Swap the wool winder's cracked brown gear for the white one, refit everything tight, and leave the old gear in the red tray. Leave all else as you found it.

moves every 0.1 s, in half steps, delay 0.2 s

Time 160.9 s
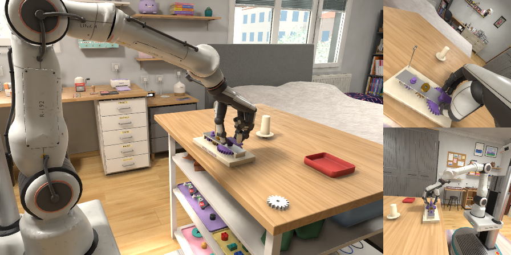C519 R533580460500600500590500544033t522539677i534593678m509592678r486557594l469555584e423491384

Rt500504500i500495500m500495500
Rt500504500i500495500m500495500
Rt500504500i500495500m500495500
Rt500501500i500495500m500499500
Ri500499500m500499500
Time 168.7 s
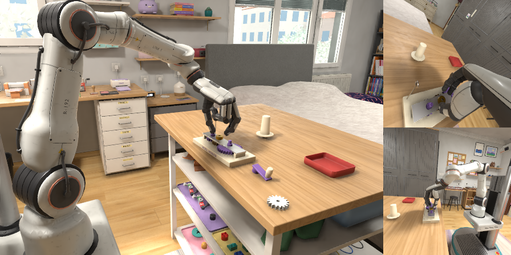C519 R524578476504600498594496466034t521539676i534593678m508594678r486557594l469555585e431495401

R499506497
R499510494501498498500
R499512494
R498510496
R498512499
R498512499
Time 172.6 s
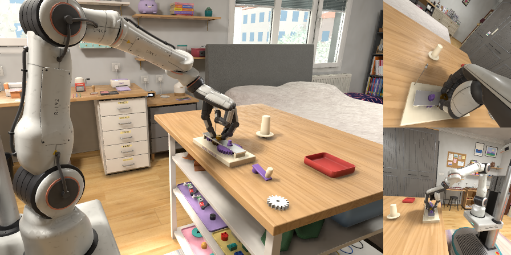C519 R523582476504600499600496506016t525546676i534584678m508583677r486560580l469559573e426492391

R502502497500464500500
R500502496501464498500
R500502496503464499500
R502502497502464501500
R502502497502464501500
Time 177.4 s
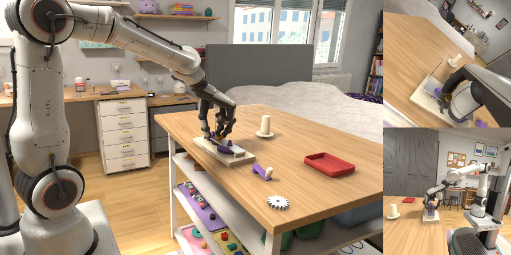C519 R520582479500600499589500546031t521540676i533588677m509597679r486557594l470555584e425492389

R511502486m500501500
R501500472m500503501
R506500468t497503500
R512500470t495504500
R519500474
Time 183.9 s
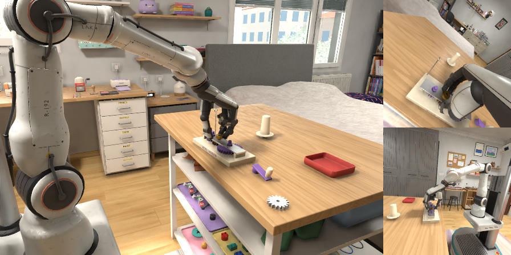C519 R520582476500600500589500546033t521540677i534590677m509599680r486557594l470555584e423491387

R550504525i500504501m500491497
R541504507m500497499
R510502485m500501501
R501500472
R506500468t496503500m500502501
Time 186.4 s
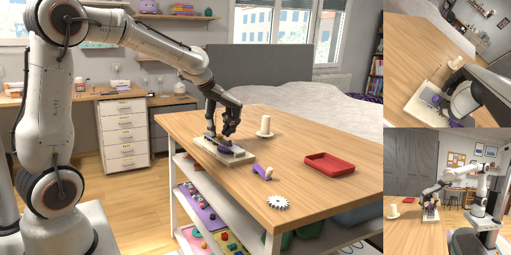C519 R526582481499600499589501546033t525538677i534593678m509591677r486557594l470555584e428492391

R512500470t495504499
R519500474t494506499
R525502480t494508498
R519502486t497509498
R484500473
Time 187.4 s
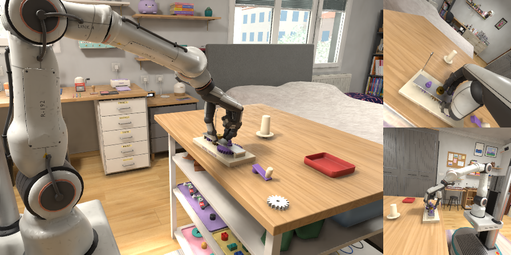C519 R523582470501600500589499545034t521541676i534599679m509593678r486557594l470555584e422491385

R482502524i499491498
R483502523i499491498
R480504523i500493499
R485504516i500497500m500494498
R508504498i500502501m500492498
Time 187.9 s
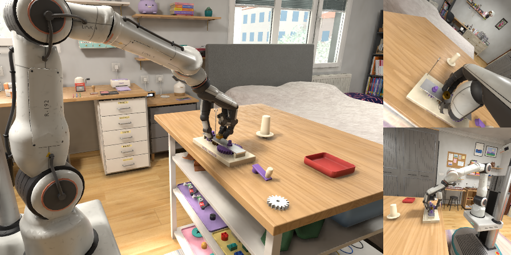C519 R520582476500600500589500546033t521540676i533590677m509599679r486557594l470555584e423491387

R532504480i500504501m500491497
R527502480m500491497
R511502490m500496499
Rm500502501
hold
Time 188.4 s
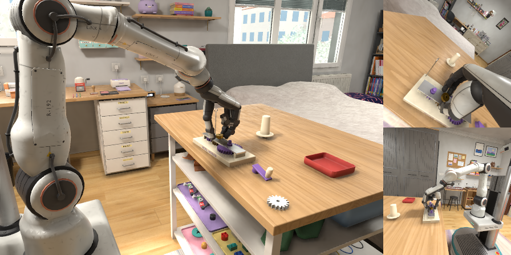C519 R524582475500600500589500546030t521540677i533592678m509590676r486557594l470555584e425492388

R502500501m500503501
R508500524
R515502543
R510502525
R502500494t500505499
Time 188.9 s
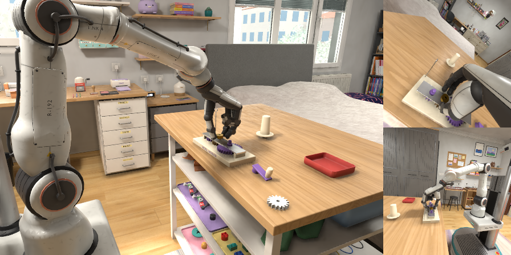C519 R525582480499600500589501546036t521535677i533593678m509593678r486557594l470555584e428492391

R502500475t500506499
R505500470t498506499
R512500470t496506499
R520500472t494507499
R526500478t494509498
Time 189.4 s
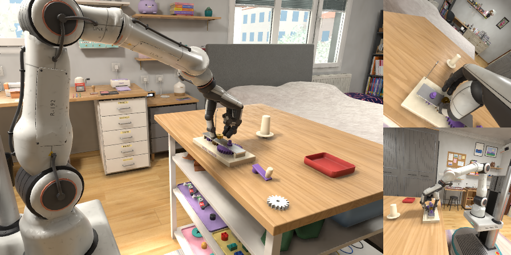C519 R526582476500600500589500546036t525536677i533593678m509593678r486557594l470555584e427492389

R521500485
R486500474t500508498
R452500464t501502500
R455498481t502497501
R477500509t502495501
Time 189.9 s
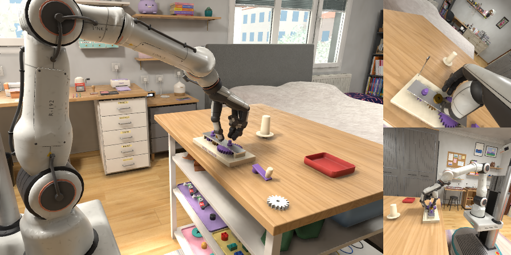C519 R527582471499600500589501546027t519545675i533593678m509593678r486557594l470555584e423491385

R484504525
R483504527i500492498
R482504524500498500500i500490498
R483502523i500490498
R480502523i499492498
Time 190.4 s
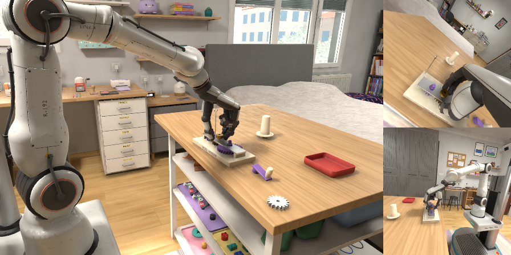C519 R522582474501600500589500545035t521540676i534597679m509595678r486557594l470555584e422491386

R484504518i500497499m500494498
R508506498i500503500m500492497
R533504478499504502500i500504501m500490497
R528502478501524503500i500504501m500491498
R511500490500544500500m500496499
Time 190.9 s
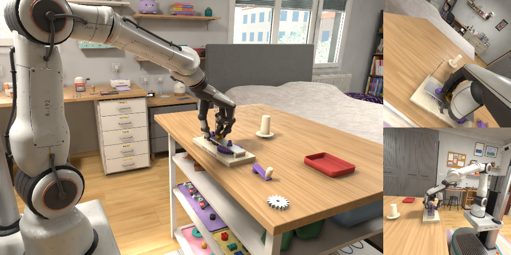C519 R521582477501600500589500546032t521540676i534590677m509596678r486557594l470555584e424492388

R500500500499556497500m500502501
R501498503499564497500m500504501
R500498500499572497500
R500500500499576497500
R499500502498570499500
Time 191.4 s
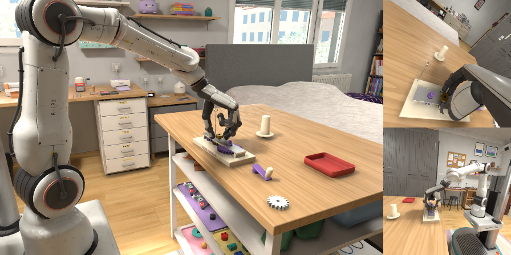C519 R524582475500600501600500500032t521540676i534593678m509592678r486557594l470555584e428493394

R499502502497550501500
R500502500497532501500
hold
hold
hold
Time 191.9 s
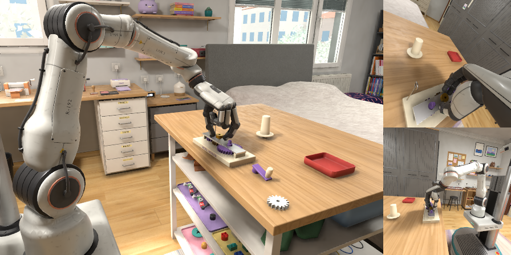C519 R524582475500600500589500453032t521540676i534593678m509593678r486557594l470555584e434496404

R498502499500500500500
hold
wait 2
Rt500505500i500496500m500495500
hold
Ri500495500m500495500
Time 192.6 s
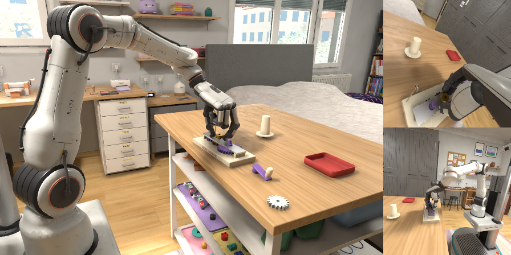C519 R524582476500600500589500454030t521541676i534592678m509592678r486557594l470555584e434496405

Rt500499500i500495500m500495500
Rm500495500
Ri500495500m500495500
Ri500495500m500501500
Rt500503499i500499499m500498499
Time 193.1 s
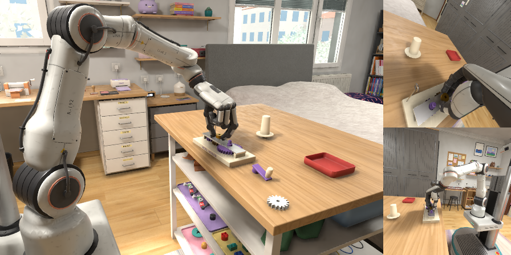C519 R524582475500600500589500454022t521542677i534584679m509586678r486557594l470555584e434496405

Rt501509498i499497498m500496498r500500498l500501498
Rt501513497i498495498m499493498r500500496l501500496
R499500497500484500500t501510498i499495499m499494498r500500496l501501496
R499500497500456500500r500500496l501501496
R500500496500436500500r500500496l501501496
R500498496502428501500t500511497i499494498r500500496
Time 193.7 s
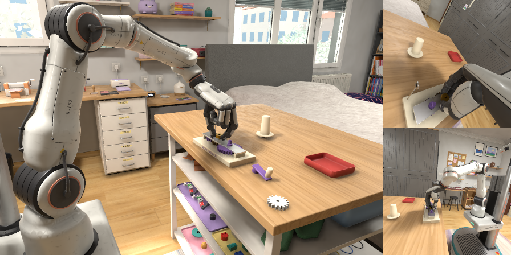C519 R524582476500600499596500474019t522544676i534585678m508584678r486557588l470556579e432495401

R500498496502428501500t500513497i499493498m500495498r500501496l500501497
R499500494502430501500t500514496m500494497r500501496l500501497
R499500494503438499500t500515496i498492497m500493497r499501496l500501497
R500500496503444499500r499501496l500501497
R500500496502452501500
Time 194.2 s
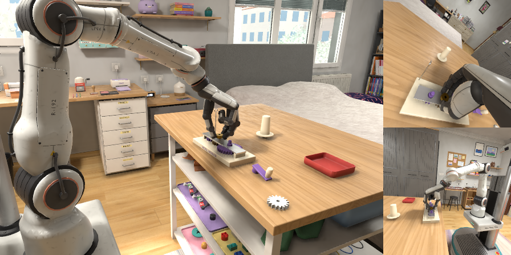C519 R524582476500600499595500532019t522545676i534585678m509584678r486558583l470558575e425492389

R500500496503454502500
R500500496503454502500t499514496r500502499l500501499
R500500496502456501500
R499498497502462501500
R499496497503478502500
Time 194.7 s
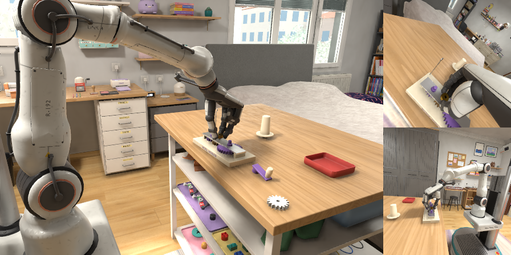C519 R524582475500600499572501569019t521545676i533585678m509584678r486560580l469559572e426492388

R500496496
hold
Rt500512497i499493498r499501499
Rt500513497i499492498
Rm500492497
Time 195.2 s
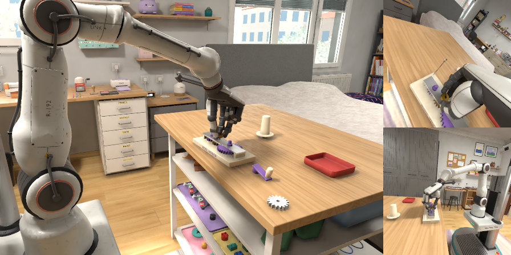C519 R524581475500600500565500576019t521545676i534585678m509584678r486561580l469559572e427492388

R499496497t500514496
R499484497
R504478505
R515488529t500513497i499493498
R531506555500502500500t500510498i499495499m499494498
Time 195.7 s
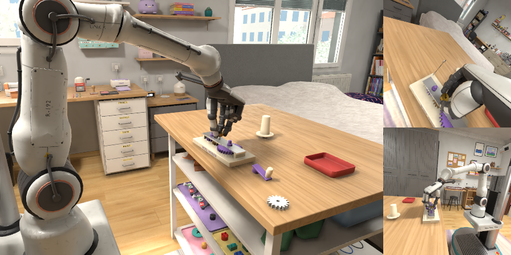C519 R525578476500600500565500576019t521544676i534584678m509584678r485561579l469559572e427492387

R543518577
R548522588501502498500t500511497i499495498m500494497
R549524593501504498500t500513496i499494498m500493497
R551524594t500515496i499493498m500492497
R553524596502502497500
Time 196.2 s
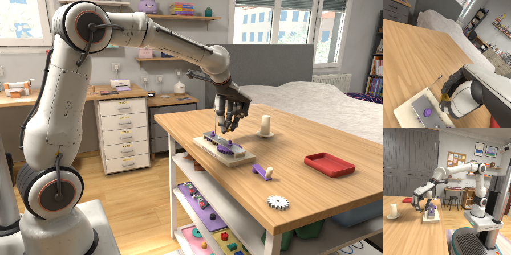C519 R536582496499600499567501574019t520544677i534584678m509584678r485561579l469559572e442498403

R551524592502504497500
R543526577m499492496
R532528558504502498500
R516532531
R505528508
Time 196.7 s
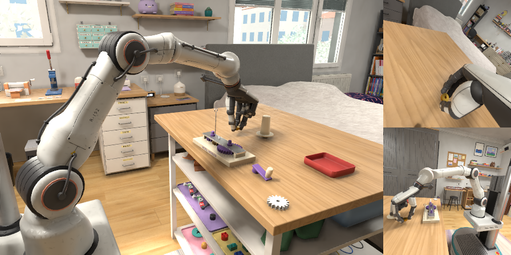C519 R548589519499600498568502573018t520544676i534584678m508584678r485561579l469559572e457512420

R499524497t501514496i498494498
R499516497t501510497i499496498m500494497
R499512497t501511497
Rt502513497i499496499
Rt502515496m500493497
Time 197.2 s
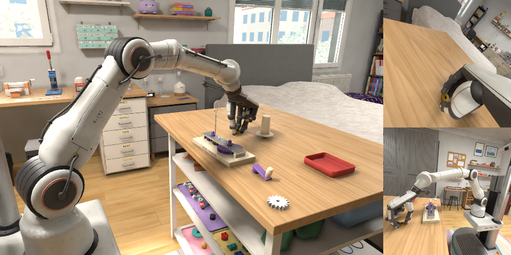C519 R549593520500600500568500573019t520543676i534583677m508584678r485561579l469559572e458513421

Rt502516496i499494498
Rt501510498i499497499m500495499
Rt500502500i500499500m500499500
R499508497t500499500i500501500m500501500
Rt500498500i500502500m500502499
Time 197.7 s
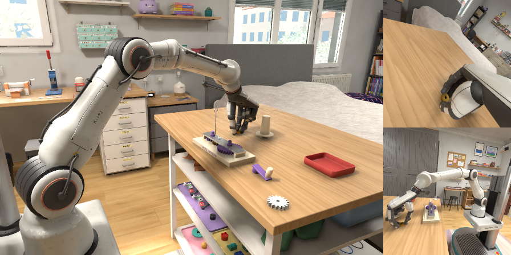C519 R549593520500600500568500573020t520543677i534583678m509584678r485561579l469559572e458513421

Rt500498500i500503500
Rt500497500i500503500m500502500
R499504494t500492500i500510500m500509500r500499502l500499502
R499492494t501491500i500512500m500510500r501495505l501496504
R498472496t501491500i500513500m500507500r500497508l500498506
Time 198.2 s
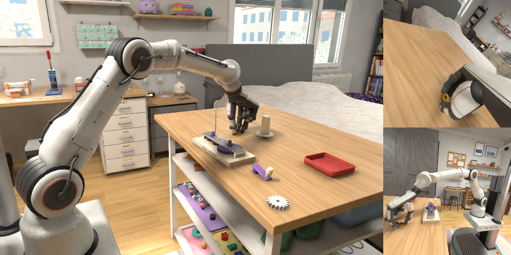C519 R549593520500600500568500573031t520538676i534590677m509591678r485560581l468559573e458513421

R499448497t501499500i500505500r500499505l502497506
R499440497t501504500i500499500r500500504l501499508
R499450497r500501505
R498468499r500501505
R498486499r500500503
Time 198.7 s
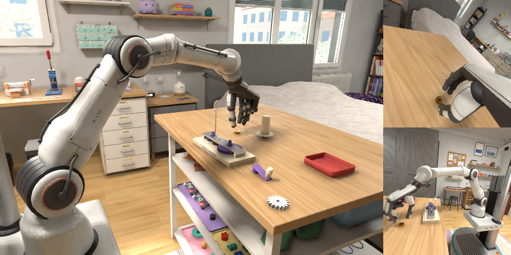C519 R549581520500600500568500573038t521537676i534596677m509595678r486557589l469555583e457511420

R499496497r500500503l501500501
Rr500499502
hold
Ri500501501
Rt499492502i499510503m499492495
Rt499475503i495529504m498475476
Rt500458501i495543500m499469452
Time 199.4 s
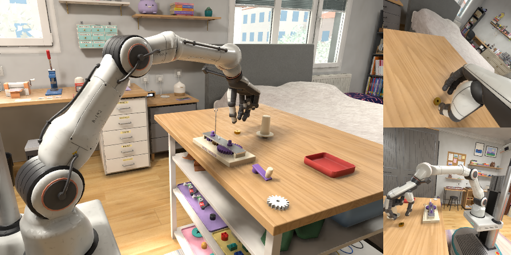C519 R549579520500600500568500573039t521536677i533598679m509594677r486557594l470555585e457511420

Rt501457497i491540496m501478445
Rt501471496i492524495m502491455
Rt500486497m501498481
Rm500499491
Rm500500496
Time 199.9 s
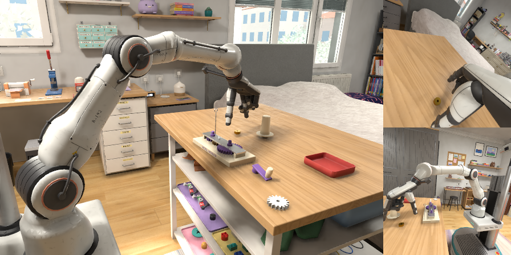C519 R549579520500600500568500573099t521485675i522648676m509561610r486557594l470555585e457511420

R497500493t500505501i499496501
R492498483502504501500t500511501i499491501
R486494470502506501500t500515501i500487501
R483490463503506502500t500513500i500492499
R483492463503506502500t500512500i500495498
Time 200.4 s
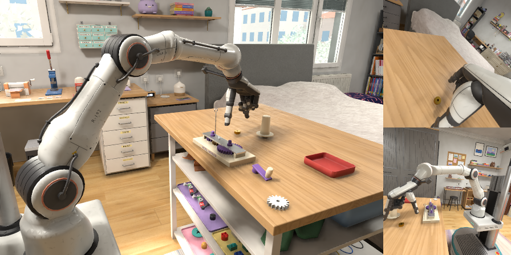C519 R548579517499600501570500571082t522495677i521636680m509562606r486557594l470555585e455509418

R485494464503508502500t500513500i500495499
R483494463501508503500t500514500i500490500
R484492461501506503500t500512500i500488500
R484492461503506502500t500509498i500488500
R484494461503508502500t500509493i500488495
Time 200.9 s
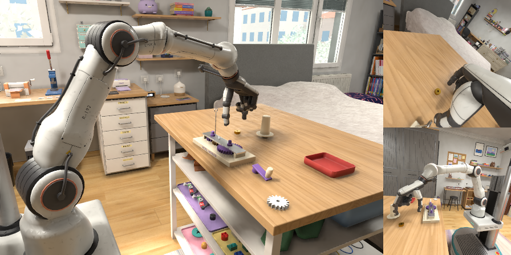C519 R543577508498600503575499567055t521515677i521622678m509562606r486557594l470555585e448502410

R482496462501508503500t500510486i500488488
R483496463501506503500t501507486i502488480
R483496463502506504500t500503492i501495489
R484498461502506504500t501504491i501497491
R483500460502506501500t501503495i500498496
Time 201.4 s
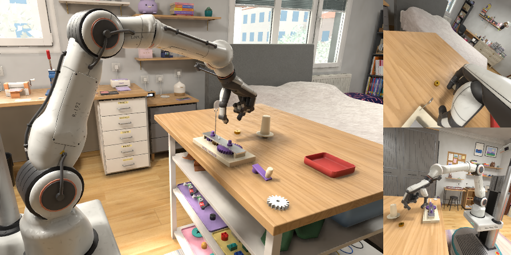C519 R539575498496600507579499561032t522529661i523602660m509562606r486557594l470555585e442497402

R482500462502508501500
R482500462502508504500t500501498
R483502463502506504500t500501498
R483502463501506503500
R483502463501506503500
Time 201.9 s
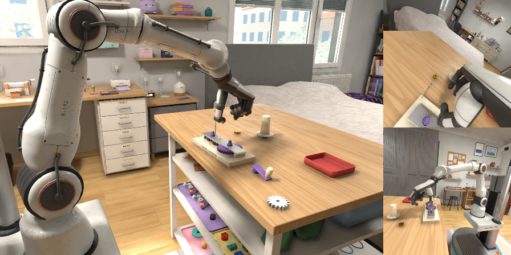C519 R534575488494599510583499556028t523532655i523600656m509562606r486557594l470555585e435494395

R483504463503506502500
R483504463503508502500
R484504461501508503500
R484504461501506503500
R483504463502506504500
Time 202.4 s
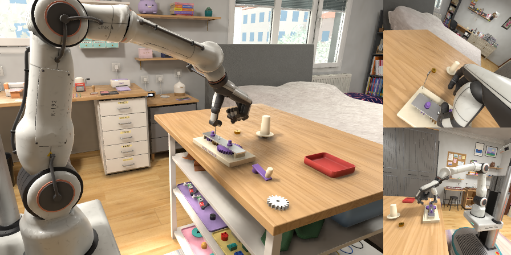C519 R529576478493599513587499550027t523533654i523600656m509562606r486557594l470555585e428492388

R483504468501506503500
R488504474502504501500
hold
R499502494
hold
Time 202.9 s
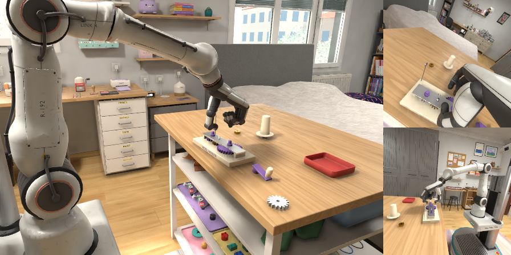C519 R526577471493598516589499546027t523533654i523600656m509562606r486557594l470555585e422491384

hold
R498500499
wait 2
R500516500
R499532502499502502500
R499544502
